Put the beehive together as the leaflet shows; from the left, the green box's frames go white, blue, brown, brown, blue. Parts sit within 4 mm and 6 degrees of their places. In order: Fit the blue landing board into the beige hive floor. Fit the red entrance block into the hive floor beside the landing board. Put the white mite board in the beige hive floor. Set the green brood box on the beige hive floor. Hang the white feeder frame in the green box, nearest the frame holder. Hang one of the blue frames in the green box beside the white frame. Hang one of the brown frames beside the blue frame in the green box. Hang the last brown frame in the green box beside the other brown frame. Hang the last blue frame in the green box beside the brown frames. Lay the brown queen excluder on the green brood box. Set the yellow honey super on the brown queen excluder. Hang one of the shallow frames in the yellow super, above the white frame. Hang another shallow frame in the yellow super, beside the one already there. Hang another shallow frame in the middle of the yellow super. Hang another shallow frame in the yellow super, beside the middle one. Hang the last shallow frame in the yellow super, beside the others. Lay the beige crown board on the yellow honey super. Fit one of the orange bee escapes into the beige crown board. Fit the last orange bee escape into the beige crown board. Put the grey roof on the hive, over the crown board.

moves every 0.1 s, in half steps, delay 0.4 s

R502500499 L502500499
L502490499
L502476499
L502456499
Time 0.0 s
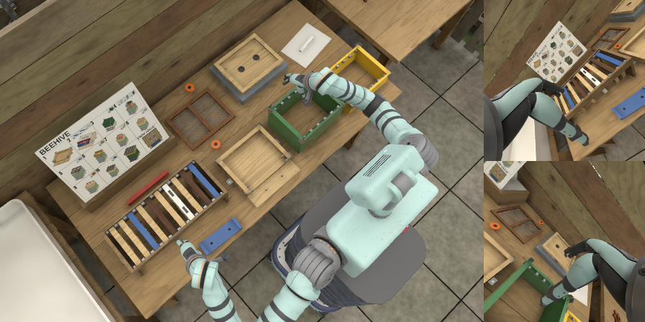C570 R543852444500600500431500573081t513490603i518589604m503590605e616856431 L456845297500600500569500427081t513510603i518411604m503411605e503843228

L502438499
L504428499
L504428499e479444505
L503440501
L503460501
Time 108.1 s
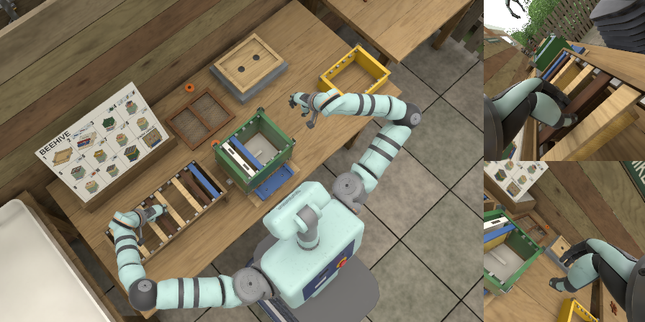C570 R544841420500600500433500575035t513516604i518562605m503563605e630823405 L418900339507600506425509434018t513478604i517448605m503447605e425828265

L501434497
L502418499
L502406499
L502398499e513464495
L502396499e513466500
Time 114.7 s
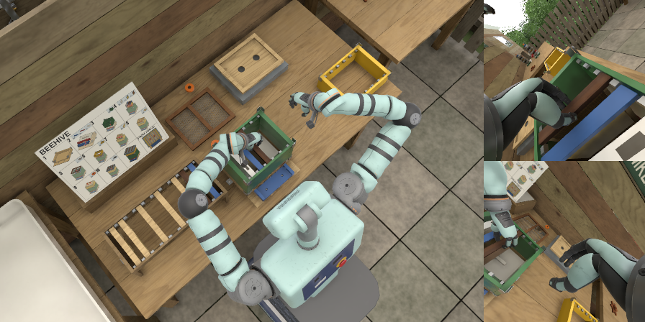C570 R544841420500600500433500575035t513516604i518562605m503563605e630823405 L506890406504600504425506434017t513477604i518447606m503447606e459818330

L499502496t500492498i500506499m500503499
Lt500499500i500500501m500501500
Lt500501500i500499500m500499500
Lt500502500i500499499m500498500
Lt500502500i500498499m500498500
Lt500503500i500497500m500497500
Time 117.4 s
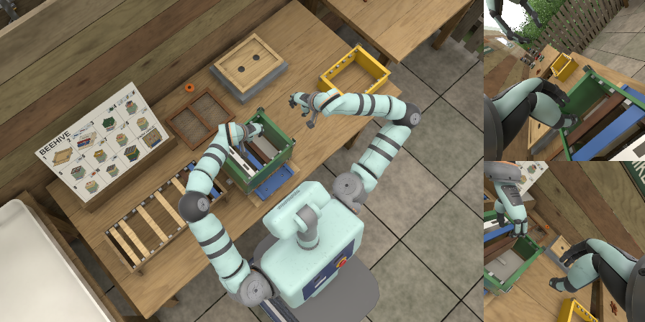C570 R544841420500600500433500575035t513516604i518562605m503563605e630823405 L506869406504600504425506434026t513480605i518442605m503441605e461808325

L466490467498508488500e439536477
L434484449499510484500e407556452
Re497502503 L398478431501510485500e390574426
L361480417503506490500e389584399
L337488402506500498500e401588380
L334498394504492507500e425576374
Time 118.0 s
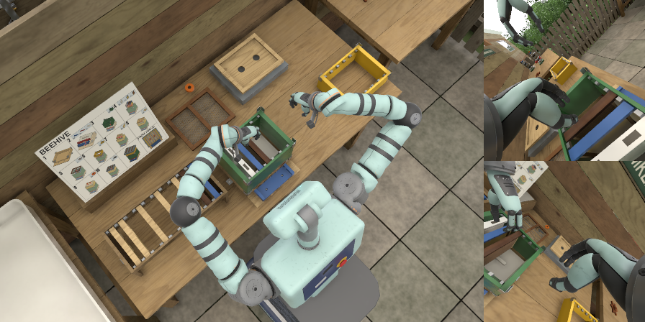C570 R544841420499600500433500575035t513516604i518562605m503563605e630823405 L499867399513599502422511438026t513480605i518442605m503441605e448815319

L353502398500488513500e453554381
L388506416496488514500e474536412
L435504446496492512500e489516449
L475502477
hold
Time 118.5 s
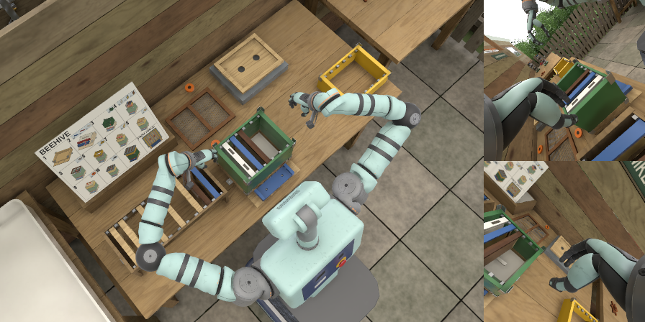C570 R544841420500600500433500575035t513516604i518562605m503563605e630823405 L458865374512599507424514436026t513480605i518442605m503441605e425835287

L502500499
hold
hold
hold
L502502499
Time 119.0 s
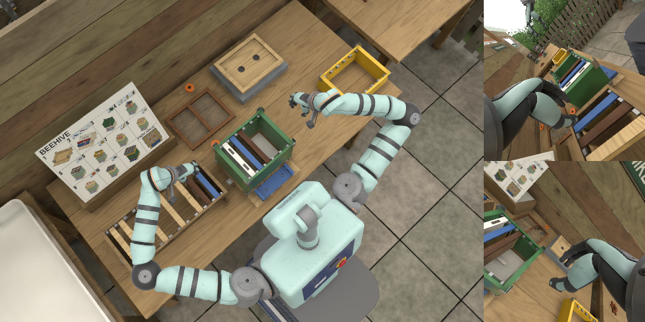C570 R544841420500600500433500575035t513516604i518562605m503563605e630823405 L449865367507600506426509434026t513480605i518442605m503441605e424837279

hold
L502500499
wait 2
L501514497t500502500i500498500m500499500
L501532497
L499550498
L499564498
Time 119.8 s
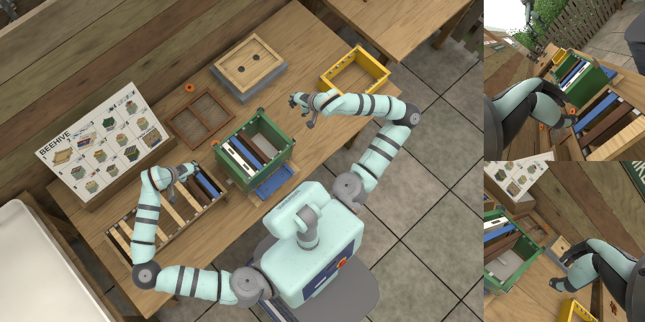C570 R544841420500600500433500575035t513516604i518562605m503563605e630823405 L450865367507600506426509434026t513480605i518442605m503441605e424837280

L501568497
L501564497
L502548499
L502532499
L501518497
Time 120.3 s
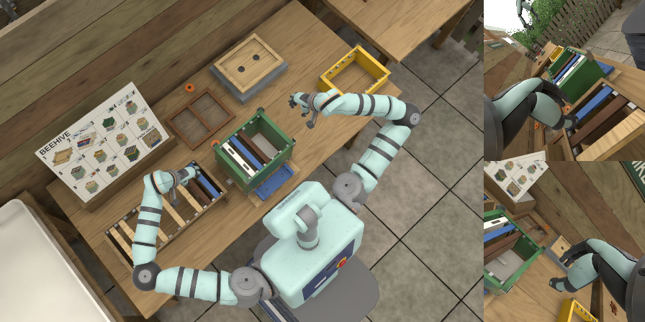C570 R544841420500600500433500575035t513516604i518562605m503563605e630823405 L450879367507600506426509434029t512482605i518440605m503440605e423844279

L501506497
L501502497
hold
hold
L500516500
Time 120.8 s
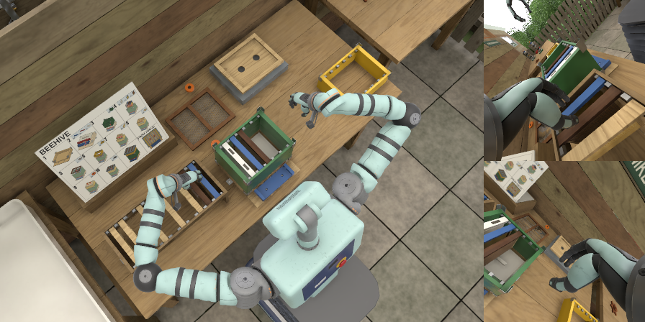C570 R544841420500600500433500575035t513516604i518562605m503563605e630823405 L450888367507600506426509434029t512482605i518440605m503440605e423847279

L500534500
L499544498
L499546498
L500538500
L502524499
L501514497
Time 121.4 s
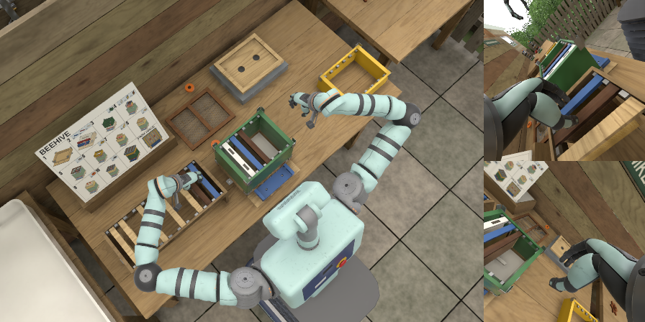C570 R544841420500600500433500575035t513516604i518562605m503563605e630823405 L450893367507600506426509434029t512482605i518440605m503440605e423851279

L501506497
hold
hold
Lt500496500i500501500m500502500
Lt500494500i500504500m500504500
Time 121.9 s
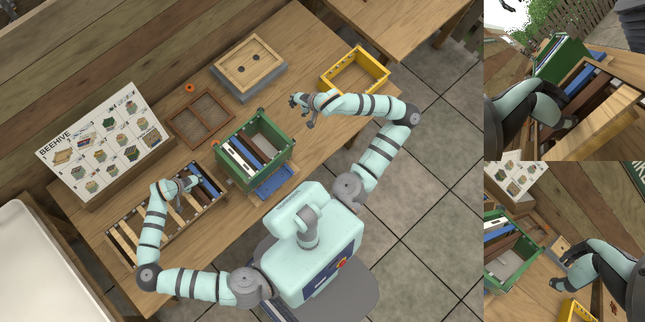C570 R544841420500600500433500575035t513516604i518562605m503563605e630823405 L449900367507600506426509434029t512482605i518440605m503440605e423854279

Lm500504500
Lt500495500i500504500m500504500
Lt500495500i500504500m500504500
Lt500501499i500504500m500499500
Lt500496499i500501500m500501500
Lt501489497i500504499m500503499
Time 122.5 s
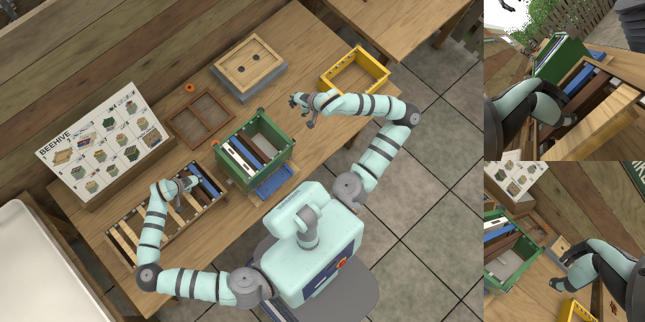C570 R544841420500600500433500575035t513516604i518562605m503563605e630823405 L449900367507600506426509434020t513477605i518444605m503444605e423854279

Lt502483495i499507497m500505498
Lt502483495i499509497m500505498
L502498499i499509497m501506498
L502482499
L502460499
L502440499
L501424497
L501408497
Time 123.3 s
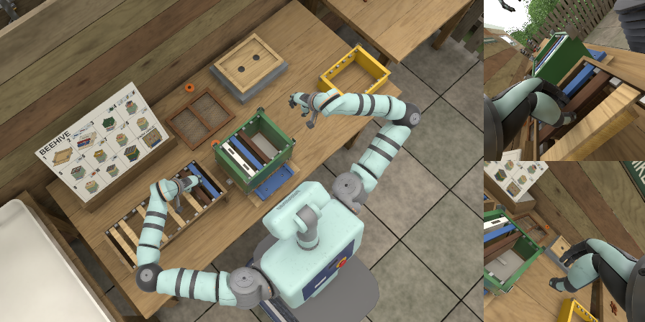C570 R544841420500600500433500575035t513516604i518562605m503563605e630823405 L449900367507600505426509434017t513475604i517445605m503445605e423853279

L501398497
L502394499
L504396501
L518402511
L538412525
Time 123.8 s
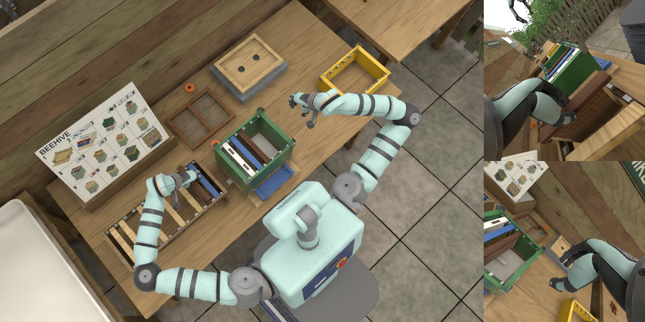C570 R544841420500600500433500575035t513516604i518562605m503563605e630823405 L449879367506600506426509434017t513475604i517445605m504445605e423842279

L560436540
L577458552
L585474557
L585480557
L587482557
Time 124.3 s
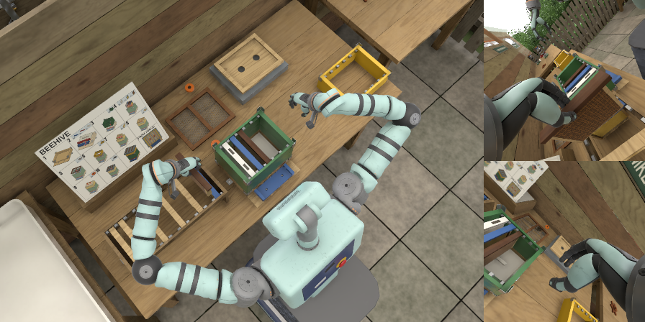C570 R544841420500600500433500575035t513516604i518562605m503563605e630823405 L455853371507600506426509434017t513475604i517445605m504445605e426831288

L588484559
L586484559
L586482559
L586482559
L585484557
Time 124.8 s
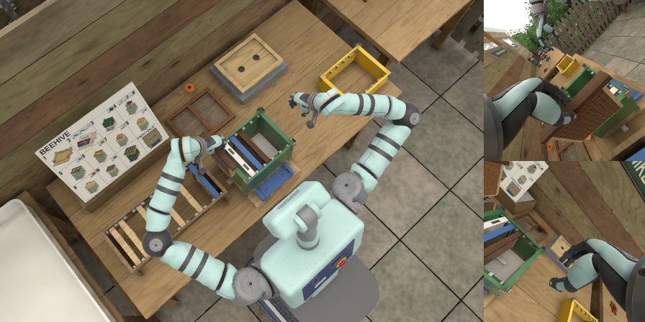C570 R544841420500600500433500575035t513516604i518562605m503563605e630823405 L479846388506600505426508434017t513475604i517445605m504445605e436826309

L583494556
L577508552t500484495m500506498
L557530537
L533550522
L514550510
